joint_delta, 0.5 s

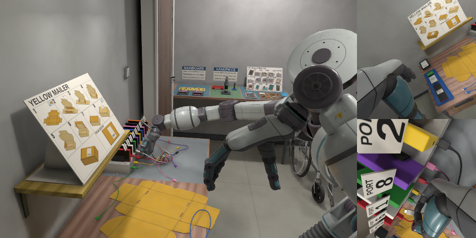R joints 95 51 -78 50 -40 71 -103, 877 -393 91, 18 98 3, 11 1 -99, 0, tips 24 48 134, 28 64 136, 9 54 87. L joints 25 83 51 130 92 -101 35, 458 449 479, 0 0 -100, -100 0 0, 119, tips 21 14 152, 30 -130 154, 6 -130 154. Torso joints 420. Base. Camera 566 998 825, 7 -94 -35, -100 -8 2

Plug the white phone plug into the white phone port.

R551531444586394441608500t501503498i501497498m500500497 L500499500500500500499500 B500500500
